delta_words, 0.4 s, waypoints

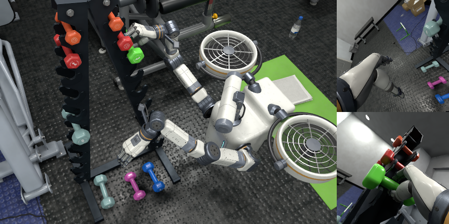R -145 879 920, -79 46 -41, -42 -89 -19, 9, tips 13 30 123, 22 54 124, 7 55 124, -10 43 56, -22 42 50. L -107 1144 569, 0 100 0, 88 0 48, 96, tips 15 12 123, 21 -106 124, 4 -106 125, -13 -107 122, -28 -104 102. Camera 1872, 3 83 56, 100 -3 0

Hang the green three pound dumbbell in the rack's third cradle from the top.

R left 10 down 13 near 7 tipaway 2 tipright 3 close 9t505533486i499489495m499492496r500499500l501498502 L up 1 tipaway 0
